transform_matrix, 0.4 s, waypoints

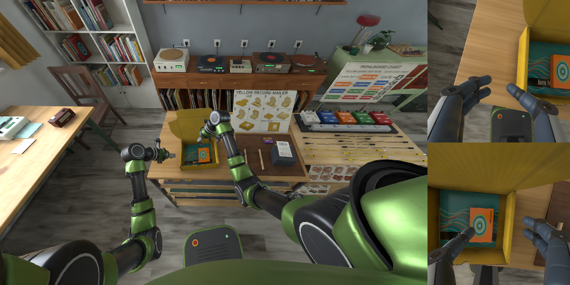R 618 -76 133, 20 -9 -98, 9 -99 11, 81, tips 0 -49 146, 12 48 146, -12 48 147. L 554 183 127, 41 -3 -91, -7 -100 0, 25, tips 0 22 145, 12 -21 146, -12 -20 147. Base. Head -10 54. Camera 107 -11 833, 58 -10 -81, -17 -99 0
right matrix: 0.976 0.087 0.198 0.618 0.108 -0.990 -0.094 -0.076 0.188 0.113 -0.976 0.133; gripper: 0.081; thumb: 0.000 -0.049 0.146; index: 0.012 0.048 0.146; middle: -0.012 0.048 0.147
left matrix: 0.910 -0.069 0.408 0.554 -0.061 -0.998 -0.031 0.183 0.409 0.003 -0.913 0.127; gripper: 0.025; thumb: 0.000 0.022 0.145; index: 0.012 -0.021 0.146; middle: -0.012 -0.020 0.147
base: 0.000 0.000 0.000
head: -0.173 0.941

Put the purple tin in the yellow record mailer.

right matrix: 0.732 0.367 0.574 0.640 0.569 -0.792 -0.220 -0.170 0.374 0.488 -0.789 0.164; thumb: 0.000 -0.050 0.146; index: 0.012 0.049 0.146; middle: -0.012 0.049 0.147
left matrix: 0.911 -0.068 0.408 0.554 -0.062 -0.998 -0.030 0.183 0.409 0.002 -0.913 0.127; thumb: 0.000 0.022 0.146
